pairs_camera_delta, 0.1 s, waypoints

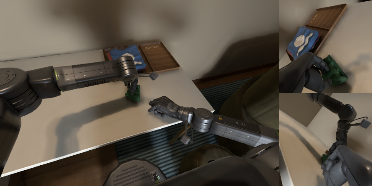R 53 84 577, -57 22 79, -66 -70 -27, 0, tips 21 44 81, 18 48 125, 6 44 74, -10 40 66, -22 39 60. L -33 -15 624, -8 71 70, -13 69 -71, 20, tips 15 -29 124, 21 -64 125, 4 -64 125, -13 -65 122, -28 -67 109. Base. Head -17 49. Camera 1325, 5 -60 -80

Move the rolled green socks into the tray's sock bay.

R: position x=+0 y=+1 z=+2 rotation rx=+0.2 ry=+0.3 rz=+0.2 thumb thumb_x=+0 thumb_y=+1 thumb_z=+1 index index_x=+0 index_y=+1 index_z=+0 middle middle_x=+0 middle_y=+0 middle_z=+0 ring ring_x=+0 ring_y=+0 ring_z=+0 little little_x=+0 little_y=+1 little_z=+0 | L: position x=+0 y=+1 z=+2 rotation rx=-6.6 ry=-1.1 rz=+0.4 grip=+1 thumb thumb_x=+0 thumb_y=+1 thumb_z=+0 index index_x=+0 index_y=-1 index_z=+0 middle middle_x=+0 middle_y=+1 middle_z=-1 ring ring_x=+0 ring_y=-1 ring_z=+0 little little_x=+0 little_y=-1 little_z=+0 | base forward=+0 left=+0 turn_left=+0.0 | head pan=+0.5 tilt=-0.2
